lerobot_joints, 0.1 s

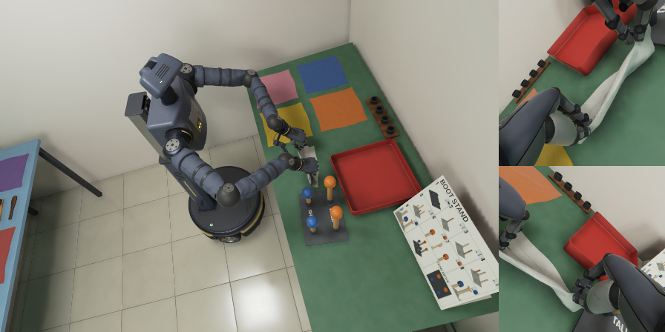R joints 93 50 -113 95 63 -39 45, 611 -235 97, 0 0 -100, 96 28 0, 0, tips 15 38 125, 23 49 125, 8 50 124, -10 43 56, -22 42 51. L joints 67 10 -87 83 34 -71 69, 579 -66 55, 0 0 -100, -98 20 0, 0, tips 14 -38 125, 24 -48 125, 7 -49 126, -10 -43 56, -22 -42 51. Torso joints 699. Base. Camera 590 -1017 1489, -16 52 -84, 98 -3 -21
{"right_j1.pos": 93.1, "right_j2.pos": 50.3, "right_j3.pos": -113.4, "right_j4.pos": 95.2, "right_j5.pos": 63.0, "right_j6.pos": -38.6, "right_j7.pos": 45.1, "right_grip.pos": 0, "right_thumb_x.pos": 15.0, "right_thumb_y.pos": 38.1, "right_thumb_z.pos": 124.8, "right_index_x.pos": 22.8, "right_index_y.pos": 49.0, "right_index_z.pos": 125.2, "right_middle_x.pos": 7.8, "right_middle_y.pos": 49.5, "right_middle_z.pos": 124.2, "right_ring_x.pos": -10.0, "right_ring_y.pos": 43.3, "right_ring_z.pos": 55.6, "right_little_x.pos": -21.9, "right_little_y.pos": 42.0, "right_little_z.pos": 50.7, "left_j1.pos": 67.4, "left_j2.pos": 9.6, "left_j3.pos": -86.7, "left_j4.pos": 83.2, "left_j5.pos": 33.8, "left_j6.pos": -71.1, "left_j7.pos": 68.9, "left_grip.pos": 0, "left_thumb_x.pos": 14.4, "left_thumb_y.pos": -38.3, "left_thumb_z.pos": 125.5, "left_index_x.pos": 24.2, "left_index_y.pos": -48.0, "left_index_z.pos": 125.0, "left_middle_x.pos": 6.9, "left_middle_y.pos": -49.2, "left_middle_z.pos": 126.5, "left_ring_x.pos": -10.0, "left_ring_y.pos": -42.7, "left_ring_z.pos": 55.9, "left_little_x.pos": -21.8, "left_little_y.pos": -41.6, "left_little_z.pos": 50.6, "t1.pos": 699.3, "forward.pos": 0.0, "left.pos": 0.0, "turn_left.pos": 0.0}

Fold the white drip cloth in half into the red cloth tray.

{"right_j1.pos": 94.5, "right_j2.pos": 49.8, "right_j3.pos": -113.0, "right_j4.pos": 94.0, "right_j5.pos": 67.0, "right_j6.pos": -38.7, "right_j7.pos": 40.6, "right_grip.pos": 0, "right_thumb_x.pos": 18.9, "right_thumb_y.pos": 70.6, "right_thumb_z.pos": 109.3, "right_index_x.pos": 19.4, "right_index_y.pos": 33.9, "right_index_z.pos": 118.6, "right_middle_x.pos": 4.8, "right_middle_y.pos": 36.7, "right_middle_z.pos": 117.3, "right_ring_x.pos": -9.7, "right_ring_y.pos": 42.8, "right_ring_z.pos": 55.8, "right_little_x.pos": -21.6, "right_little_y.pos": 42.0, "right_little_z.pos": 50.7, "left_j1.pos": 69.3, "left_j2.pos": 10.1, "left_j3.pos": -85.1, "left_j4.pos": 84.0, "left_j5.pos": 35.9, "left_j6.pos": -72.6, "left_j7.pos": 67.2, "left_grip.pos": 0, "left_thumb_x.pos": 18.7, "left_thumb_y.pos": -72.5, "left_thumb_z.pos": 109.2, "left_index_x.pos": 18.7, "left_index_y.pos": -32.8, "left_index_z.pos": 118.1, "left_middle_x.pos": 4.0, "left_middle_y.pos": -33.1, "left_middle_z.pos": 116.9, "left_ring_x.pos": -10.1, "left_ring_y.pos": -43.2, "left_ring_z.pos": 55.8, "left_little_x.pos": -21.4, "left_little_y.pos": -41.7, "left_little_z.pos": 50.4, "t1.pos": 699.1, "forward.pos": 0.0, "left.pos": 0.0, "turn_left.pos": 0.0}
